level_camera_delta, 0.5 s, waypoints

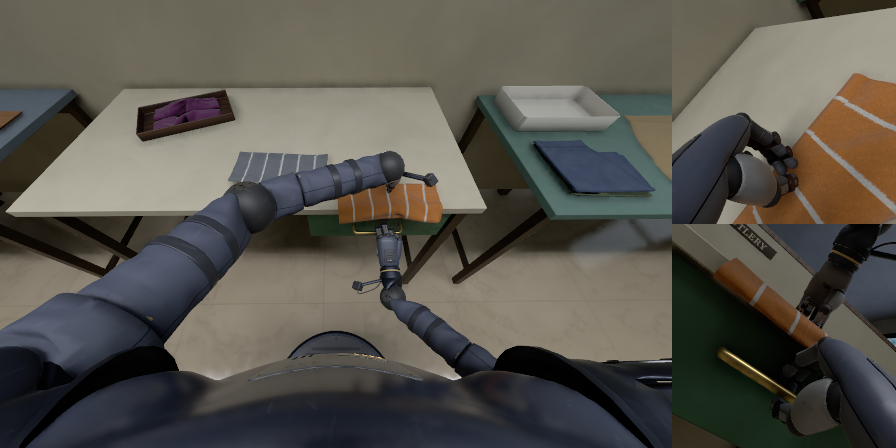R 148 667 392, -1 50 87, 0 -87 50, 5, tips 16 38 122, 23 58 124, 6 58 124, -10 40 65, -21 39 59. L 175 545 491, 3 100 8, -34 8 -94, 3, tips 15 -38 124, 23 -56 126, 6 -56 125, -10 -40 66, -22 -39 60. Base. Head 0 57. Camera 1403, 0 84 54, 100 0 0

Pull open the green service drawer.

R500500501500500500495t500505498i499496500m500496499r500500495l500500495 L500500500500500500501t499500500m500500500r500500499l501500499 B500500500
